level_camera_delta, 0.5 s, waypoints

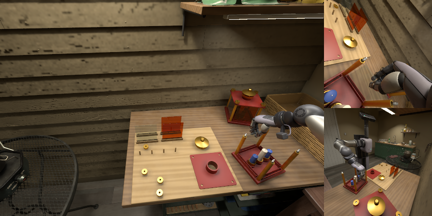R 395 468 427, 0 100 3, -45 -3 89, 2, tips 13 30 105, 18 45 106, 3 43 106, -10 42 102. Base. Camera 594, 0 61 79, 100 0 0

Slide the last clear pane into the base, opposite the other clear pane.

R501500500500500500512t500496500i500507500m500510500r500511500 B500500500
